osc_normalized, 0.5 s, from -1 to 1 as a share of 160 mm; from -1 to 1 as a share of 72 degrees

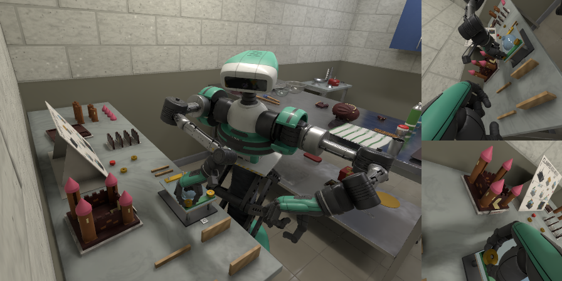R 496 52 88, 0 -1 -100, 46 -89 1, 18, tips 6 31 123, 25 61 124, 8 68 126, -10 43 56, -22 42 51. L 519 366 188, 39 -13 -91, -4 99 -16, 16, tips 17 -26 107, 17 -69 108, 6 -44 74, -10 -40 66, -21 -39 60. Base. Camera 987 482 658, -72 -53 -45, -61 79 7

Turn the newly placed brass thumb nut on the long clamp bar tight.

[0.000, 0.000, 0.000, 0.000, 0.000, 0.000, 0.87, -0.103, -0.257, 0.133, 0.028, 0.108, 0.049, -0.002, 0.162, 0.080, 0.000, 0.000, 0.000, 0.000, 0.000, 0.000, 0.000, 0.000, 0.000, 0.000, 0.000, 0.000, 0.68, 0.000, 0.000, 0.000, 0.000, 0.000, 0.000, 0.000, 0.000, 0.000, 0.000, 0.000, 0.000, 0.000, 0.000, 0.000, 0.000, 0.000, 0.000]
